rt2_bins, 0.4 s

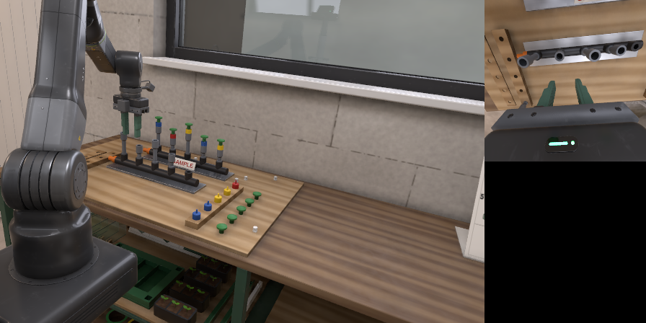R 527 205 175, 0 -1 -100, -1 -100 1, 39. Base. Camera -348 -562 508, 87 36 -34, 41 -91 10

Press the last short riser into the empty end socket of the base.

0 85 182 114 128 128 128 165 128 128 128
